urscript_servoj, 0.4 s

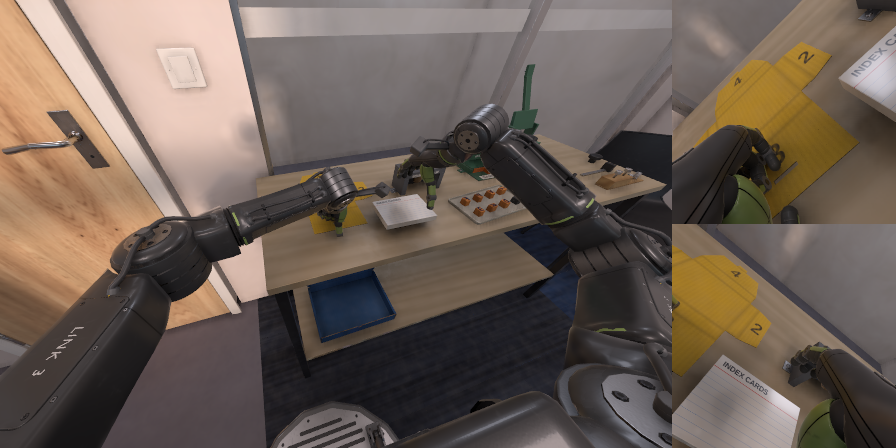R joints 61 63 -39 103 64 -85 29, 521 -360 903, 1 0 -100, 100 0 1, 96, tips 15 -25 115, 21 119 116, 4 120 117, -13 120 113, -28 116 94. L joints 84 -9 -87 64 51 -77 69, 550 -156 799, -3 0 -100, -99 13 3, 23, tips 16 -21 106, 16 -75 108, 6 -44 74, -10 -40 66, -21 -39 60. Torso joints 269. Base. Camera 101 -26 1243, 71 -20 -68, -27 -96 0
servoj([1.0732, 1.1023, -0.6736, 1.8011, 1.1087, -1.4799, 0.4989]) # right
rq_move(0) # right
set_thumb([0.015, -0.025, 0.115]) # right
set_index([0.021, 0.119, 0.116]) # right
set_middle([0.004, 0.120, 0.117]) # right
set_ring([-0.013, 0.120, 0.113]) # right
set_little([-0.028, 0.116, 0.094]) # right
servoj([1.4702, -0.1610, -1.5222, 1.1158, 0.8850, -1.3381, 1.2113]) # left
rq_move(193) # left
set_thumb([0.016, -0.021, 0.106]) # left
set_index([0.016, -0.075, 0.108]) # left
set_middle([0.006, -0.044, 0.074]) # left
set_ring([-0.010, -0.040, 0.066]) # left
set_little([-0.021, -0.039, 0.060]) # left
set_torso([0.269])
set_base([0.000, 0.000, 0.0000])

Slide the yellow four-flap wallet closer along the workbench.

servoj([1.0739, 1.1015, -0.6740, 1.7995, 1.1085, -1.4800, 0.4981]) # right
set_index([0.021, 0.119, 0.115]) # right
set_middle([0.004, 0.120, 0.116]) # right
set_ring([-0.013, 0.121, 0.114]) # right
set_little([-0.029, 0.116, 0.093]) # right
servoj([1.4615, -0.1531, -1.5251, 1.1311, 0.8930, -1.3501, 1.2132]) # left
rq_move(196) # left
set_thumb([0.016, -0.021, 0.107]) # left
set_index([0.016, -0.072, 0.110]) # left
set_base([0.000, 0.000, 0.0003])
